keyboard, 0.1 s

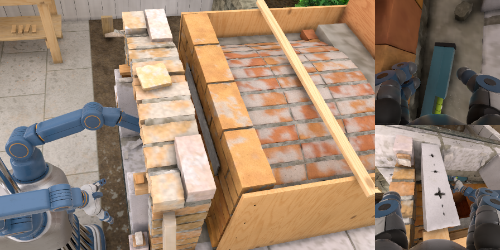R -198 1167 546, 47 81 35, -37 -18 91, 115, tips 0 -72 115, 15 71 117, -15 71 118. L 91 1439 852, 47 77 -43, -88 34 -34, 62, tips 0 43 116, 15 -42 118, -16 -42 118. Camera 1513, 7 78 62, 100 -9 0

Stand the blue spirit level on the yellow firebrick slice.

L> d3 s9 k3 j1
